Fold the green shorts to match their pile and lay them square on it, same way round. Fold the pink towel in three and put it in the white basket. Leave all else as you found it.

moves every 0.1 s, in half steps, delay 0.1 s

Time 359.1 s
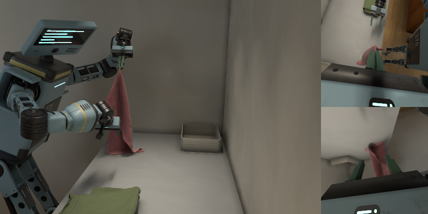C512 R445628692506564576400500507060e386594597 L450558762495578438400500507003e422566845

hold
hold
hold
hold
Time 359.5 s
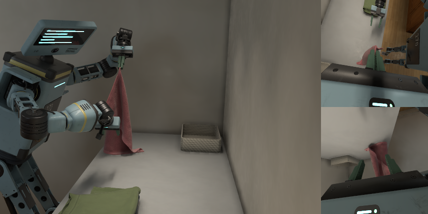C512 R445628692506564576400500507060e386594597 L450558762495578438400500507003e422566845

hold
hold
hold
hold
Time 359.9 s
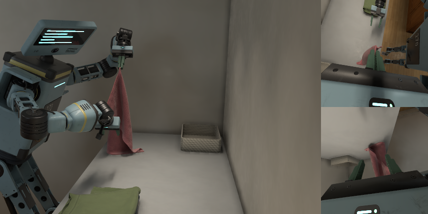C512 R445628692506564576400500507060e386594597 L450558762495578438400500507003e422566845

hold
hold
hold
hold
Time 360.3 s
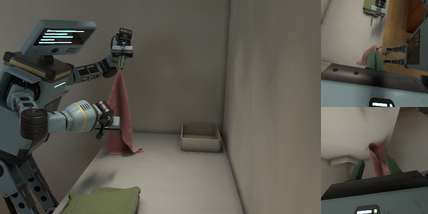C512 R445628692506564576400500507060e386594597 L450558762495578438400500507003e422566845

hold
hold
hold
hold
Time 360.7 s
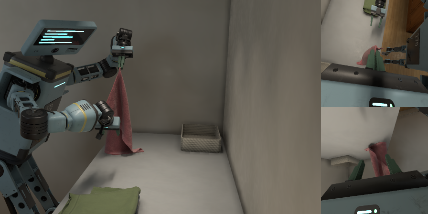C512 R445628692506564576400500507060e386594597 L450558762495578438400500507003e422566845

hold
hold
hold
hold
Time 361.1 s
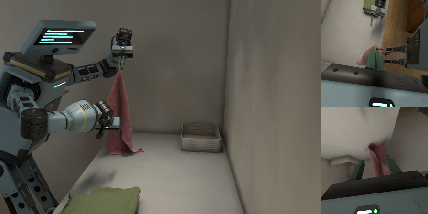C512 R445628692506564576400500507060e386594597 L450558762495578438400500507003e422566845

hold
hold
hold
hold
